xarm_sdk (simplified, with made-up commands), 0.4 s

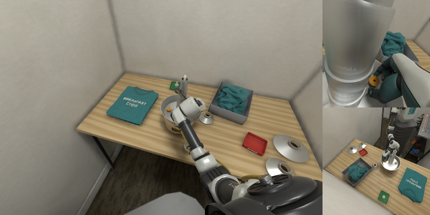R 524 -427 146, 36 -4 -93, 24 -96 14, 15, tips 15 25 124, 15 67 125, 6 43 74, -9 40 66, -21 39 59. Base. Head -23 46. Camera 66 -34 750, 64 -27 -72, -39 -92 0
arm.set_servo_cartesian([524.1, -426.9, 145.8, 171.6, -19.6, 16.9])
arm.set_gripper_position(133)
arm.move_thumb(14.5, 25.1, 124.1)
arm.move_index(15.3, 67.0, 125.3)
arm.move_middle(6.4, 43.2, 74.1)
arm.move_ring(-9.5, 39.9, 66.1)
arm.move_little(-21.3, 39.3, 59.2)
base.move(0.0, 0.0, 0.0)
head.move(-22.8, 45.8)

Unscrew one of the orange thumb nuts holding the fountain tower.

arm.set_servo_cartesian([524.9, -428.8, 144.3, 171.8, -15.5, 45.1])
arm.set_gripper_position(0)
arm.move_thumb(16.3, 45.2, 119.2)
arm.move_index(18.3, 47.6, 119.3)
arm.move_middle(6.4, 43.2, 71.1)
arm.move_ring(-9.5, 39.9, 63.1)
arm.move_little(-20.3, 39.3, 55.9)
base.move(0.0, -0.1, 0.0)
